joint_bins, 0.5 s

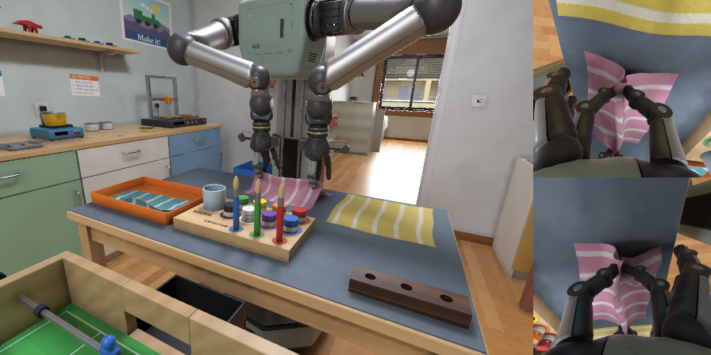R joints 73 -9 -112 97 -72 -16 7, 282 99 54, -5 -1 -100, -99 -15 5, 0, tips 0 -12 144, 23 78 145, 0 6 145, -23 89 140. L joints 77 64 -124 130 -57 -28 -22, 262 291 54, -7 -1 -100, 98 17 -8, 0, tips 0 9 146, 23 -78 145, 0 -8 147, -23 -78 145. Torso joints 847. Base. Camera 1027 662 318, -77 -56 -29, -59 80 2

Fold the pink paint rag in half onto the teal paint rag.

144 131 131 142 128 136 137 0 128 128 128 128 128 128 128 128 128 128 128 128 140 128 131 143 112 126 147 1 128 128 128 128 128 128 128 128 128 128 128 128 128 128 128 128
